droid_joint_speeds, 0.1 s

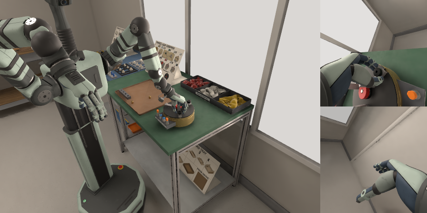R joints 168 24 26 92 45 -35 -29, 524 -249 458, 0 0 -100, 100 0 0, 81, tips 13 -10 103, 18 89 104, 3 89 105, -11 90 102. L joints 135 5 0 124 22 21 32, 473 292 112, 0 -1 -100, -83 -55 0, 28, tips 13 -19 104, 20 -60 106, 5 -59 105, -8 -34 55. Torso joints 799. Base. Camera 979 -505 762, -53 65 -54, 80 59 -7

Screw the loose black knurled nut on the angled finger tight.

[0.01, -0.01, 0.01, 0.01, 0.01, 0.00, 0.01, 0.00, 0.000, 0.000, 0.000, 0.000, 0.000, 0.000, 0.000, 0.000, 0.000, 0.000, 0.000, 0.000, -0.14, -0.23, 0.24, -0.31, 0.57, -0.86, 1.24, 0.65, 0.000, 0.000, 0.000, 0.000, 0.000, 0.000, 0.000, 0.000, 0.000, 0.000, 0.000, 0.000, 0.000, 0.000, 0.000, 0.00]
